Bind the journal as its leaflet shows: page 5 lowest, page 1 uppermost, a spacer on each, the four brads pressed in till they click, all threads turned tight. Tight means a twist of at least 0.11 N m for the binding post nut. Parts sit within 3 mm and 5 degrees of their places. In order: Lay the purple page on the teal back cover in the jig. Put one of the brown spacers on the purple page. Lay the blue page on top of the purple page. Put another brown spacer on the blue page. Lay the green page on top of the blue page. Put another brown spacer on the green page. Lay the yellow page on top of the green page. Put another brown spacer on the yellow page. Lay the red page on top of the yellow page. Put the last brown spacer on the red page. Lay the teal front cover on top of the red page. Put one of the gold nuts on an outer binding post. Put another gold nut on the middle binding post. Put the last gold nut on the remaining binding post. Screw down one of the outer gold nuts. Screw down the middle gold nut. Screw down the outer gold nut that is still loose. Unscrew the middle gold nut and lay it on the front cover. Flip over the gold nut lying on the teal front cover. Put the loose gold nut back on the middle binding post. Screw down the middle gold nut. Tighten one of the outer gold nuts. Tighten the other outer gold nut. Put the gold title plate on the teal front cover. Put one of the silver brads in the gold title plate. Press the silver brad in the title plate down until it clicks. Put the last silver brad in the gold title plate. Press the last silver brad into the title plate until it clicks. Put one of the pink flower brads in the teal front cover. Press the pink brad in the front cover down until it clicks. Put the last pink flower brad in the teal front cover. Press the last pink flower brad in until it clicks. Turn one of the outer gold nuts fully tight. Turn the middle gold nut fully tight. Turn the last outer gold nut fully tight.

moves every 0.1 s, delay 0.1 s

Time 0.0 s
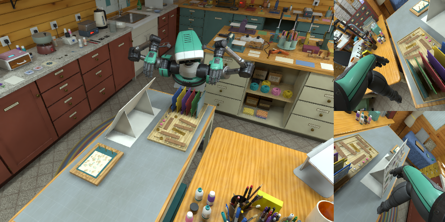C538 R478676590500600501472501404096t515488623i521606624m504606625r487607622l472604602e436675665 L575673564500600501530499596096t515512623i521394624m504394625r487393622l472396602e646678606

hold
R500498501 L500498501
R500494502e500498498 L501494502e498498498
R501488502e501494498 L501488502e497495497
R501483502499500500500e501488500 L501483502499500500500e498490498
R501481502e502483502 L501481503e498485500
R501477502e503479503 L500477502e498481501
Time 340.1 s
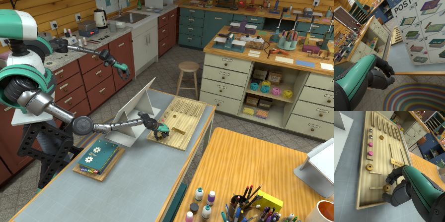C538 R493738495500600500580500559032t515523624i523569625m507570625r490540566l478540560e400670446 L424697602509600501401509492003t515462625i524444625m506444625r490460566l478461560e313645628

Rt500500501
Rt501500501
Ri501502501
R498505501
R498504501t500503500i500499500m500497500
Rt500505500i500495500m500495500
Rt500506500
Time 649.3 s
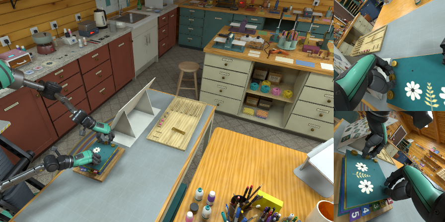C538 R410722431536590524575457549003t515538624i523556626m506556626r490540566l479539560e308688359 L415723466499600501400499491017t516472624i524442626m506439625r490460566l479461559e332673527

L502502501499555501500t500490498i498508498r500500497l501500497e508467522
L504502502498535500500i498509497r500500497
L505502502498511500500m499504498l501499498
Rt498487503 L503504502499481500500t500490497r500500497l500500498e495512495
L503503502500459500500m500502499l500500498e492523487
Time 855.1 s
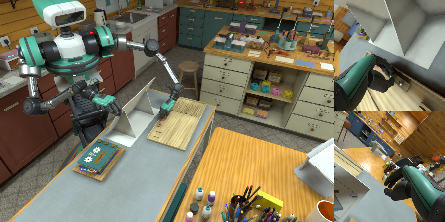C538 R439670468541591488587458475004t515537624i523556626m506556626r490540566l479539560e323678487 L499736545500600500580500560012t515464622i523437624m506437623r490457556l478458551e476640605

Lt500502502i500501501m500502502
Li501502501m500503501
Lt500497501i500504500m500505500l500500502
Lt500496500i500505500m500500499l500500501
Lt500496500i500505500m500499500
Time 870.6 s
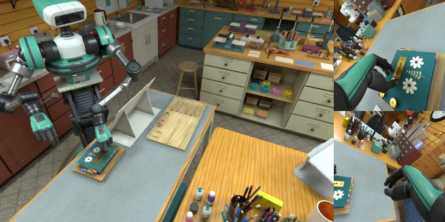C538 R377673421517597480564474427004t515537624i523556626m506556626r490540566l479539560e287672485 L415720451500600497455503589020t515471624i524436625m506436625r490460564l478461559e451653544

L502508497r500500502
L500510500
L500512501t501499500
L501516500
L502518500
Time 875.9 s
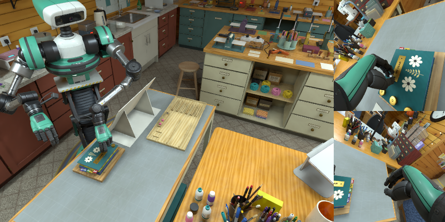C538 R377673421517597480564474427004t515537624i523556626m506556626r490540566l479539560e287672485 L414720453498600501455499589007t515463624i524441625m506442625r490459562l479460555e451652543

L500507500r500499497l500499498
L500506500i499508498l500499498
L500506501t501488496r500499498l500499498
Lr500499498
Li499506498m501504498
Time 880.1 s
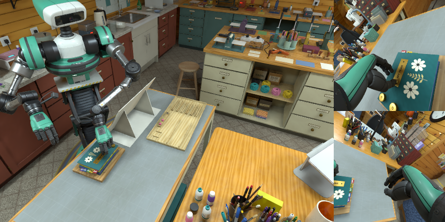C538 R377673422517597480564474428004t515537624i523556626m506556626r490540566l479539560e287673485 L416721450502600492455508589019t516470625i523436626m506436625r490460566l479461559e451653543

L496500508506500503500
L496502509506500503500t498500500
L497508507504500502500t496498499
L499511503502500501500
L500509500
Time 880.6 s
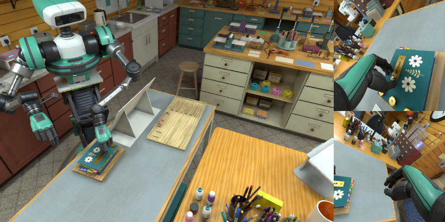C538 R377673421517597480564474427004t515537624i523556626m506556626r490540566l479539560e287672485 L414721453498600500455499589023t517473625i523435626m506435625r490460566l479461559e451653544

hold
hold
Lt499498500i500503500m500503500
Lt499495500i500505500m500505500
Li500505500m500505500
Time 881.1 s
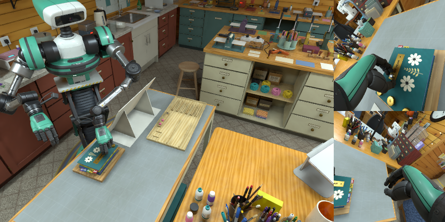C538 R377673421517597480564474427004t515537624i523556626m506556626r490540566l479539560e287672485 L414723453498600501455499589021t515471624i523436626m506436625r490460566l479461559e451654543

Lt500495500i500506500m500505500
Lt500496500i500506500m500505500
Lt500496500i500502500m500505500
Lt501500500i500500499m500506500
Lt501497499i500504499m500502499
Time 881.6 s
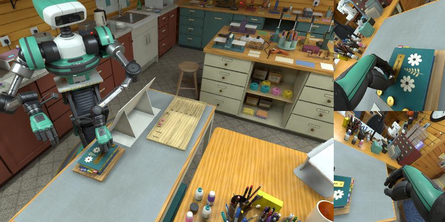C538 R377673421517597480564474427004t515537624i523556626m506556626r490540566l479539560e287672485 L414723453498600501455499589008t515465625i524442626m506443626r490460566l479461559e451654543

Lt500495498i499506498r500500498l500500498
Li499505499r500500497
Ll500500497
Lr500500497
Lt501496499l500499498
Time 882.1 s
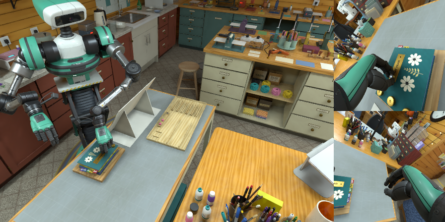C538 R377673421517597480564474427004t515537624i523556626m506556626r490540566l479539560e287672485 L414723453498600501455499589007t515465624i524443626m507444626r490460563l479461557e451654543

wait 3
L499502501
hold
hold
L500499501
L500497501
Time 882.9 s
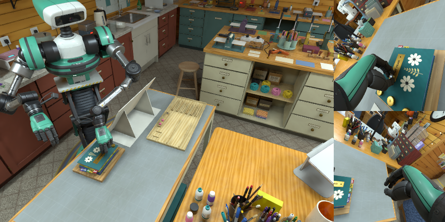C538 R377673421517597480564474427004t515537624i523556626m506556626r490540566l479539560e287672485 L414723453498600501455499589007t515465624i524443626m507444626r490460561l479460555e451654543

L500495501
L500495500e503492499
L500496500
hold
hold
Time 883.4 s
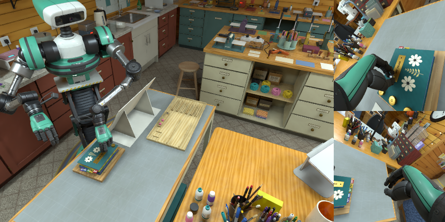C538 R377673421517597480564474427004t515537624i523556626m506556626r490540566l479539560e287672485 L414721453498600501455499589007t515465624i524443626m507444626r490460561l479460555e451652543

hold
hold
L500500500
L500499500
L500498500
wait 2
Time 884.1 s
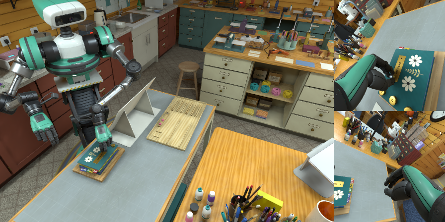C538 R377673421517597480564474427004t515537624i523556626m506556626r490540566l479539560e287672485 L414720453498600501455499589007t515465624i524443626m507444626r490460561l479460555e452652543

hold
L500504500t501492498i499506498m499504498r499499499
L500507500t502487496i498508497m499507496r499499498l500500499
L500508500t502486496i498509497r500499497l500499498
L500507500
L500506500m500505498r500499497l500499498
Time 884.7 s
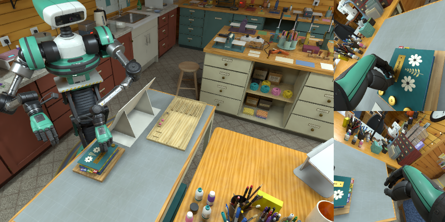C538 R377673421517597480564474427004t515537624i523556626m506556626r490540566l479539560e287672485 L414722453498600501455498589005t515464624i524443626m506445624r490459560l478459554e451652543

L500506500t501492497i499508497m500503499l500499498
hold
Lm500502499r500499499
Lt502489497m500503499
Lt502487496i497508497
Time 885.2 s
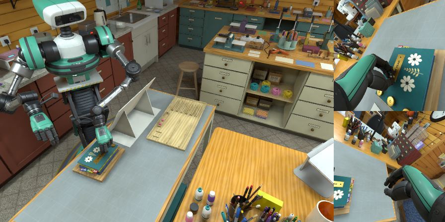C538 R377673421517597480564474427004t515537624i523556626m506556626r490540566l479539560e287672485 L414723453498600501455499589004t515464624i525444626m506446624r490458557l478458551e451653543

Lt502486495m500504498
hold
Lt502487496i498509497
L500501500t501493498i499505498m500502499
Lt500501500i500501500m500501500
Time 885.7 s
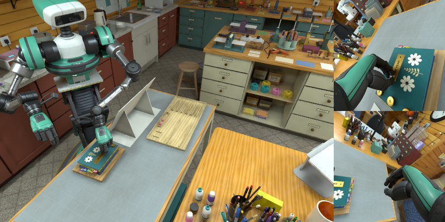C538 R377673421517597480564474427004t515537624i523556626m506556626r490540566l479539560e287672485 L414723453498600501455499589004t515464624i524443626m506446624r490457556l478458551e451653543

Lt500501500i500499500m500499500
Lt500501500i500498500m500498500
Lt500502500i500497500m500497500
Lt500503500i500497500m500497500
Lt500505500i499493499m500492500r500501502l501502502
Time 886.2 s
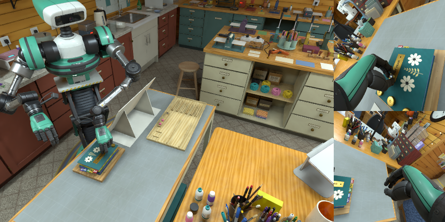C538 R377673421517597480564474427004t515537624i523556626m506556626r490540566l479539560e287672485 L414723453498600501455499589009t514466624i524441626m506444624r490457556l478458551e451653543

Lt501503500r500502506l500501503
Lm500495501r500501505l500502505
Li500500501r500501503l500501503
L500497499499500500500r500500502
L501491497497500499500r500500502l500500502
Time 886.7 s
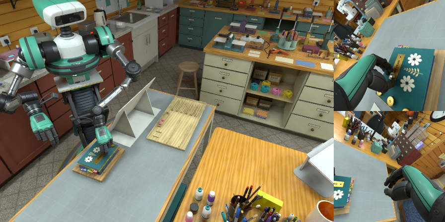C538 R377673421517597480564474427004t515537624i523556626m506556626r490540566l479539560e287672485 L414723453498600501455499589020t515470624i524435625m506436625r490459562l478460556e451653543

L503489494495500498500r500500502
L505495492493500496500r500500502
L504503492493500496500r500500502l501500501
L502509496l501500501
L500510499r500501501
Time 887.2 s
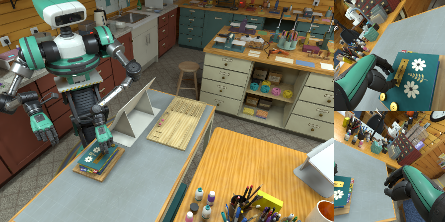C538 R377673421517597480564474427004t515537624i523556626m506556626r490540566l479539560e287672485 L416721450502600492455508589020t515470624i524436626m506436625r490459565l478460558e451653544

L501515500l500501501
L501519500
L502522500
L503524500t502499501
Lt503499502
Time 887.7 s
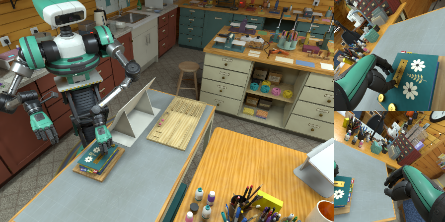C538 R376673422517596480564474428004t515537624i523556626m506556626r490540566l479539560e287672485 L415721450502600491455510589020t513470623i524436626m506436625r490460566l478461559e450654544

Lt504499502
R502504495 Lt505500502
Lt506500502
hold
Lt507501501
L504523500
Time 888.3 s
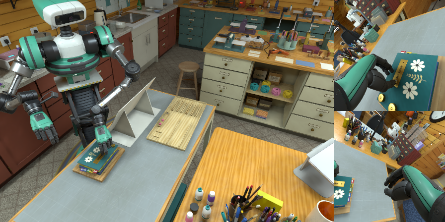C538 R376673422517596480564474428004t515537624i523556626m506556626r490540566l479539560e287672485 L415721450502600491455509589019t513470625i524436626m506436625r490460566l478461559e450654543

L504516500t507501501e500500500
L503508500t507502501i500499499m500499500
L502502501501500500500t507503501
L499499503503500502500i500499500
L496501507505500503500
L495502509506500503500t498501500
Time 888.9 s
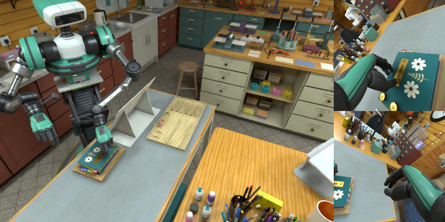C538 R377674421517597480564474427004t515537624i523556626m506556626r490540566l479539560e287672485 L416721450501600494455506589022t520471625i524435625m506435625r490460566l478461559e451652543

L496508508505500502500t495500499
L499511503
L500509500
hold
Lt499500500
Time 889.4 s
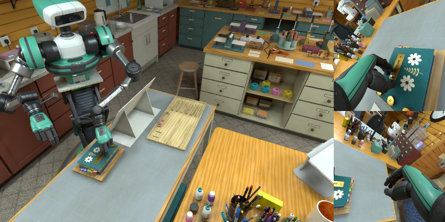C538 R377673421517597480564474427004t515537624i523556626m506556626r490540566l479539560e287672485 L414723453498600501455499589022t516472624i524435626m506435625r490460566l478461559e451653544

Lt499498500i500503500m500503500
Lt499496500i500506500m500505500
Lt500496500m500505500
Lt500496500i500506500m500505500
Lt500496500i500506500m500505500
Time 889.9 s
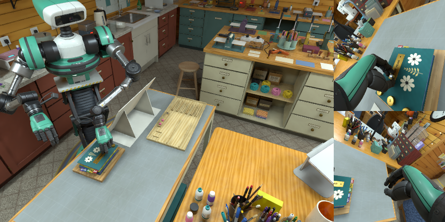C538 R377673421517597480564474427004t515537624i523556626m506556626r490540566l479539560e287672485 L414723453498600500455499589013t515468624i524440626m506440625r490460566l478461559e451653544

Lt500496500i500503500m500505500
Lt500496500i500500499m500505500
Lt500499500i499504499m500501499
Lt500496498i499506498m500502498r500499499l501499499
Lr500500497l501499498
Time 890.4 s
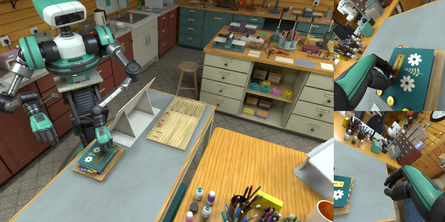C538 R377674421517597480564474427004t515537624i523556626m506556626r490540566l479539560e287672485 L414723453498600500455499589007t515465625i524443626m506444626r490460566l478461559e451653544

Li499505499l501500497
Lt501496499r500500497l500500498
Li499504499l500500498
hold
Lr500499499
hold
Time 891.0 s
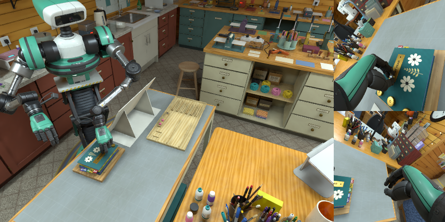C538 R377674421517597480564474427004t515537624i523556626m506556626r490540566l479539560e287672485 L414723453498600500455499589007t515465624i524444626m506444625r490460562l479460556e451653544

L500501501
L500498501
L500496501
L500494500
L500495500
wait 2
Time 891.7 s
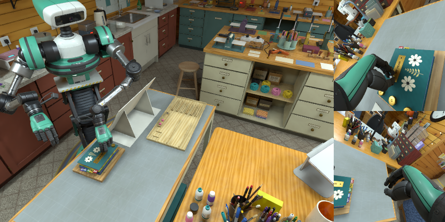C538 R377673421517597480564474427004t515537624i523556626m506556626r490540566l479539560e287672485 L414721453498600500455499589006t515465624i524444626m506444625r490459561l479460555e451653544

hold
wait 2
L500499500
L500498500
hold
hold
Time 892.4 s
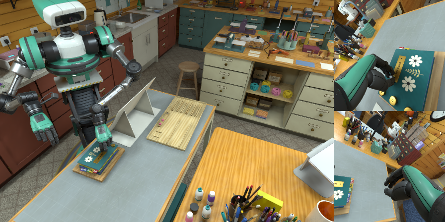C538 R377674421517597480564474427004t515537624i523556626m506556626r490540566l479539560e287672485 L414720453498600500455499589006t515465624i524444626m506444625r490459561l479460555e452652544

Lm500501500
hold
hold
L500504500t502492498i499506498m500503499r499500499l500499499
L500506500t502487496i498509497m500505498r499499498l500499498
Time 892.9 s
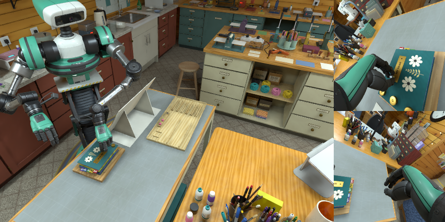C538 R377674421517597480564474427004t515537624i523556626m506556626r490540566l479539560e287672485 L414720453498600500455499589006t515465624i524444626m506444625r490459561l479460555e452652544

L499508500t502486495r500500497
L499507500t502486496i498509497m500505498r500499497l500499498
L500507500l500499498
L500506500i497510496r500499498l500499498
Lt502491497i498508497m500504498r500499498
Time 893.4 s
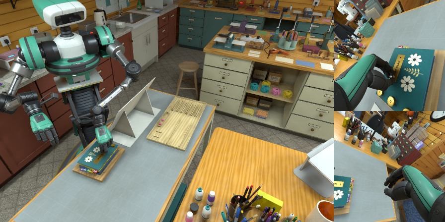C538 R377674421517597480564474427004t515537624i523556626m506556626r490540566l479539560e287672485 L414723453498600500455499589005t515464624i525444626m506445625r490458557l478459552e451653544

Lt502490497i498508497
Lt502488496m499504498
Lt502486496i497509497m499505498
Lt502486495
L500502501t503489496i498508497m500504498
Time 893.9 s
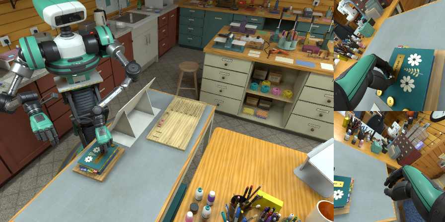C538 R377674421517597480564474427004t515537624i523556626m506556626r490540566l479539560e287672485 L414723453498600500455499589005t515464624i525445626m506445625r490457556l478458551e451654544

L500500501t503490497m500503498
L500499500t502492498i498507498m500502499
L500497500t502493498e502493498
L500497500
Lt502494498i498507497m500501499r500500501
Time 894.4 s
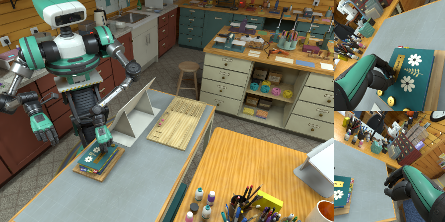C538 R377674421517597480564474427004t515537624i523556626m506556626r490540566l479539560e287672485 L414723453498600500455499589005t515464624i524444627m506445625r490457556l478458551e451653544

Ll501500501
Lm500501500l501501501
Li499506498r500500501
L500500500t502492498
L500498500t502490497i498508497m500502499
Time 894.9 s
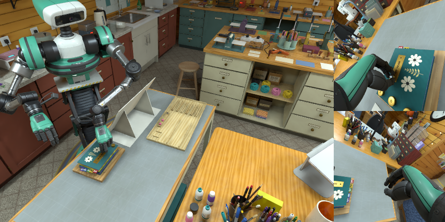C538 R377674421517597480564474427004t515537624i523556626m506556626r490540566l479539560e287672485 L414722453498600500455499589005t515465624i524444626m506445625r490457557l479459552e451652543

L500495500r500500499l500499499
L501492498m500503499
L502489496
L504486493r499499499
L504486492
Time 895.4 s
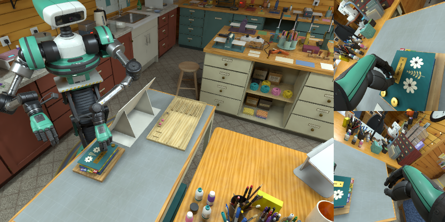C538 R377674421517597480564474427004t515537624i523556626m506556626r490540566l479539560e287672485 L415718452498600500455499589005t515464624i524444626m506446625r490458557l478458551e452651543

L503490494
hold
hold
hold
L498510505500500501500t502485495i497510496m500504497
L496518509500500502500t503482494i497512496m500506497
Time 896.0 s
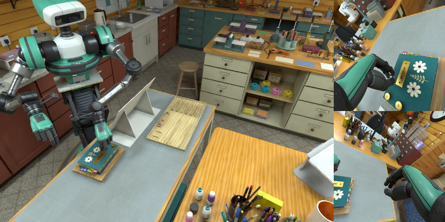C538 R377674421517597480564474427004t515537624i523556626m506556626r490540566l479539560e287672485 L416714450498600500455499589005t515464624i524444626m506446625r490457556l478458551e452649542

L496520509500500502500t503481493i497512495
L498515505i497513495
L499511503t502488496i498511496m500504498
L499508501
L499507500
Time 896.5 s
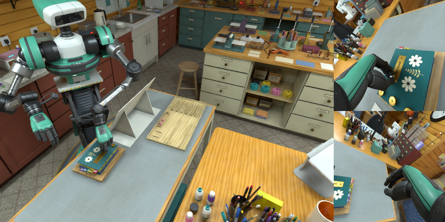C538 R377674421517597480564474427004t515537624i523556626m506556626r490540566l479539560e287672485 L414722453496600500455498589004t515463624i525444626m506445625r490457556l478458551e452653544

L500506499
hold
Lt503486495i496511496m500505498
L500502500t503488496i496510496
hold
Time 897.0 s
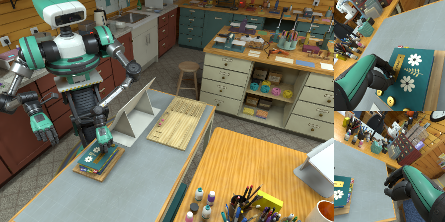C538 R377674421517597480564474427004t515537624i523556626m506556626r490540566l479539560e287672485 L414723453496600500455498589004t515464624i525445626m506445625r490457556l478458551e451654544

hold
Lm499504498
Lt502490497i498508497m499503498
Lt501497499i499503499m500501499
Lt500501500i500499500m501499500
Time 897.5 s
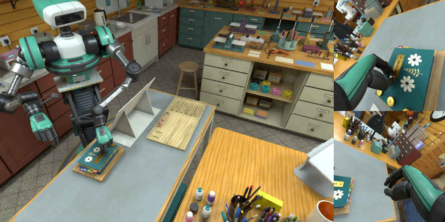C538 R377674421517597480564474427004t515537624i523556626m506556626r490540566l479539560e287672485 L414723453496600500455498589004t515464624i524444626m506446625r490457556l478458551e451654544

Lt500501500i500499500m501498500
Lt500502500i500498500m500498500
Lt500502500i500497500m500497500
Lt500505500i500492500m500493500r500501501l500501501
Li500491499m500491500r500500503l500500503
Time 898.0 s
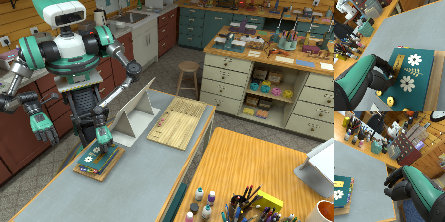C538 R377674421517597480564474427004t515537624i523556626m506556626r490540566l479539560e287672485 L414723453496600500455498589010t515467624i524442626m506443625r490457556l478458551e451654544

L500501500t500502500i499492499m500495500r500501504l501502505
Li499495499l500501503
L500500500i500501500m500501500r501503504l501502504
L499494500r500502504l501501504e503492498
L499490499r500501505l501501503
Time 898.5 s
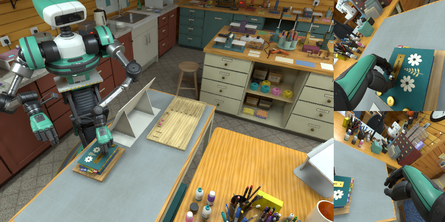C538 R377674421517597480564474427004t515537624i523556626m506556626r490540566l479539560e287672485 L414723453496600500455498589021t515470624i523433625m506436625r490459561l478460556e451654544

L499491499i500502500r500500502l500500502
Lr500500502
hold
hold
L503500494495500498500
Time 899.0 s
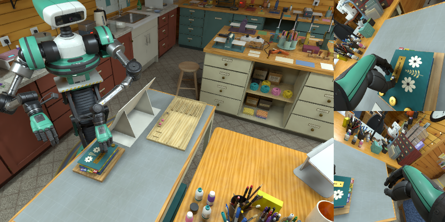C538 R377674421517597480564474427004t515537624i523556626m506556626r490540566l479539560e287672485 L414720453496600500455498589019t515470624i524436625m506436625r490460566l478461560e452652544

L505500490491500496500
L505504491492499496500
L502508496
L500510499
L500513500
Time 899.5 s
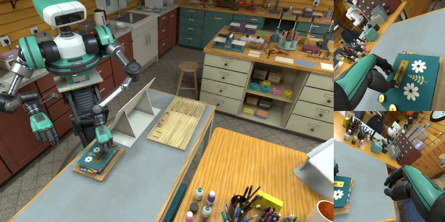C538 R377673421517597480564474427004t515537624i523556626m506556626r490540566l479539560e287672485 L416721449500600491455508589019t514470624i524436625m506436625r490460566l478461560e451653544

L501516500
L502519500t502500500
L502519500t503500501
Lt504500501
hold
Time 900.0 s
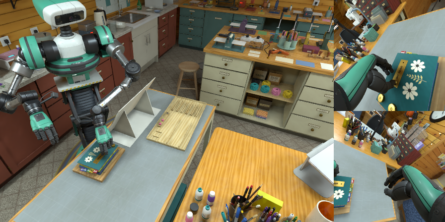C538 R376673422517596480564474428004t515537624i523556626m506556626r490540566l479539560e287672485 L415721449500600491455508589019t513470623i524436625m506436625r490460566l478461560e450654544

Lt505501502
hold
Lt506501502
hold
L502514500
L502504500t507501501
L500499502502500501500t506502501
L496499508507501504500e505492500
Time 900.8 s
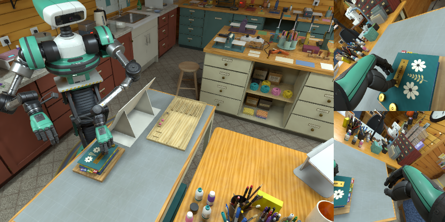C538 R377673421517597480564474427004t515537624i523556626m506556626r490540566l479539560e287672485 L416721450500600492455507589019t517470625i524436625m506436625r490460566l478461560e451654544

L494498511508501504500t500501500
Lt497500499
L498500503t496499499
hold
hold
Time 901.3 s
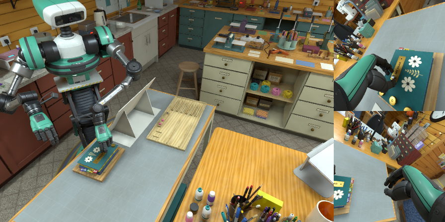C538 R377673421517597480564474427004t515537624i523556626m506556626r490540566l479539560e287672485 L414720453496600500455498589019t516470624i524436625m506436625r490460566l478461560e452652544

Lt499500500
hold
L500503501t500501500i500499500m500499500
L500507501t500501500
L500510500
L500510499
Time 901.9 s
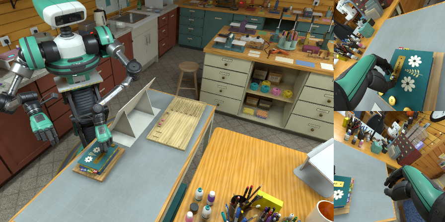C538 R377673421517597480564474427004t515537624i523556626m506556626r490540566l479539560e287672485 L414721453496600500455498589020t515471624i524436625m506435625r490460566l478461560e452652544

L500507499
L500504500
hold
Lt500497500i500501500m500502500
Lt500495500i500504500m500505500
